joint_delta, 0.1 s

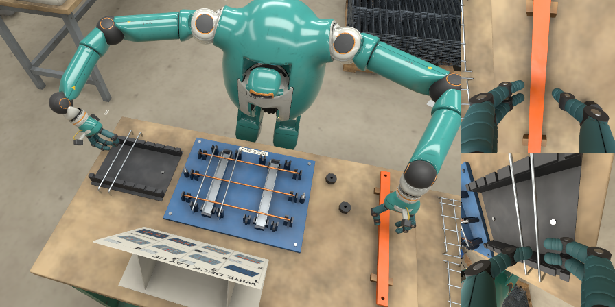R joints 59 90 -70 69 -46 77 -107, 418 -499 53, 0 50 -87, -1 -87 -50, 16, tips 0 -17 129, 12 16 131, -12 16 130. L joints 55 84 -50 91 -93 74 -70, 486 465 58, 16 0 -99, 0 -100 0, 44, tips 0 31 145, 12 -30 147, -12 -30 147. Torso joints 477. Base. Camera 1001 147 1045, -54 -18 -82, -26 96 -4

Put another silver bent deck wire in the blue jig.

R496496499505498491503499t500500500i500500500m500500500 L500500500500500500500501t500500500i500500500m500500500
